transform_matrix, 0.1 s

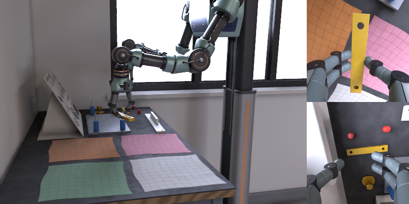R 450 -287 155, 0 0 -100, 0 100 0, 48, tips 0 -33 146, 12 32 147, -12 32 147. L 554 318 127, 0 0 -100, -91 -41 0, 18, tips 0 18 145, 12 -17 147, -12 -17 146. Base. Camera 685 1587 426, -20 -96 -19, -98 20 1
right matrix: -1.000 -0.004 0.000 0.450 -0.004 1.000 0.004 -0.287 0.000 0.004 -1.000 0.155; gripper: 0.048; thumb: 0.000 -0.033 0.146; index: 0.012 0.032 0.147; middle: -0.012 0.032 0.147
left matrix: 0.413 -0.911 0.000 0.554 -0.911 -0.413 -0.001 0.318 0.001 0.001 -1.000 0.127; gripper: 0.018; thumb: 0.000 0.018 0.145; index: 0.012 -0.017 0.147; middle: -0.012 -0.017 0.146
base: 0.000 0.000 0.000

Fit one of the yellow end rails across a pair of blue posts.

right matrix: -0.999 0.040 -0.001 0.450 0.040 0.999 0.004 -0.287 0.001 0.004 -1.000 0.153; gripper: 0.043; thumb: 0.000 -0.029 0.145; index: 0.012 0.028 0.146; middle: -0.012 0.028 0.146
left matrix: 0.445 -0.896 -0.001 0.555 -0.896 -0.445 -0.001 0.314 0.001 0.001 -1.000 0.127; gripper: 0.003; thumb: 0.000 -0.003 0.136; index: 0.012 0.000 0.140; middle: -0.012 -0.001 0.140
